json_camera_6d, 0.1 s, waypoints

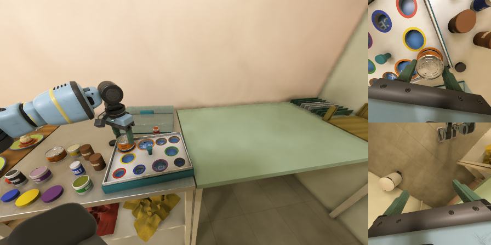R 422 145 -17, 0 85 53, -87 -26 42, 110. L -257 72 566, 0 85 53, -90 -23 36, 63. Base. Head 30 32. Camera 450, 0 -85 -53
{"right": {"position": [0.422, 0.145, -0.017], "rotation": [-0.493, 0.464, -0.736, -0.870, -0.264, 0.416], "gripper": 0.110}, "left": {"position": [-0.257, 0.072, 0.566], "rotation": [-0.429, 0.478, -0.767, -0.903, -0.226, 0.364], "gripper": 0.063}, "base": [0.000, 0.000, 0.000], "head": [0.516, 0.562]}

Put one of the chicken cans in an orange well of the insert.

{"right": {"position": [0.422, 0.146, -0.018], "rotation": [-0.493, 0.464, -0.736, -0.870, -0.263, 0.417], "gripper": 0.110}, "left": {"position": [-0.257, 0.081, 0.574], "rotation": [-0.429, 0.478, -0.767, -0.903, -0.226, 0.364], "gripper": 0.059}, "base": [0.000, -0.001, 0.000], "head": [0.505, 0.560]}
